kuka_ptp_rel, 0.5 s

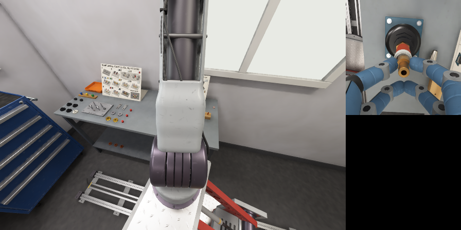R joints 68 30 122 0 28 6, 367 -430 1014, 0 -1 -100, 27 -96 1, 12, tips 18 -13 147, 18 15 146, -18 6 146, -18 -4 146. Torso joints 545. Base. Camera 160 117 1518, 28 -63 -72, -91 -41 0

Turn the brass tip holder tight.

PTP_REL {A1 -1.66, A2 -1.11, A3 2.32, A4 -0.05, A5 -1.32, A6 64.89}
GRIP(0.0)
SET_index({index_x 0.0, index_y 0.0, index_z -1.0})
